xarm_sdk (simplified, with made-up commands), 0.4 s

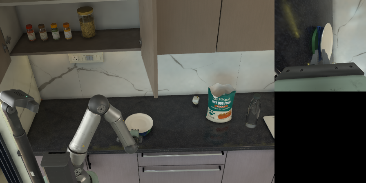R 372 -332 43, 89 -11 -43, 43 -6 90, 11. Camera -1010 -435 1452, 79 5 -61, 2 -100 -5
arm.set_servo_cartesian([372.0, -332.4, 42.7, 115.7, -0.1, 82.7])
arm.set_gripper_position(87)

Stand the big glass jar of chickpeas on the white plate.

arm.set_servo_cartesian([369.9, -332.1, 44.5, 116.1, 0.1, 82.7])
arm.set_gripper_position(121)
